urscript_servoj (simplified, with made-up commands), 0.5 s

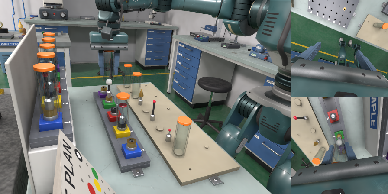R joints 94 44 -98 74 -86 86 132, 556 -298 999, -1 0 -100, 98 -21 -1, 34. L joints -25 131 40 117 126 -81 47, 370 251 1159, 0 0 -100, 0 -100 0, 110. Torso joints 441. Base. Camera 794 304 1213, -49 -76 -42, -86 51 8
right: servoj([1.6322, 0.7636, -1.7052, 1.2853, -1.4987, 1.4994, 2.2982])
right: rq_move(176)
left: servoj([-0.4372, 2.2797, 0.7056, 2.0345, 2.2012, -1.4165, 0.8126])
left: rq_move(0)
set_torso([0.441])
set_base([0.000, 0.000, 0.0000])

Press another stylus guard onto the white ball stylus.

right: servoj([1.5204, 0.7378, -1.7693, 1.2470, -1.5287, 1.3425, 2.2898])
right: rq_move(185)
left: servoj([-0.4448, 2.2725, 0.7196, 2.0330, 2.1966, -1.4269, 0.8173])
set_torso([0.440])
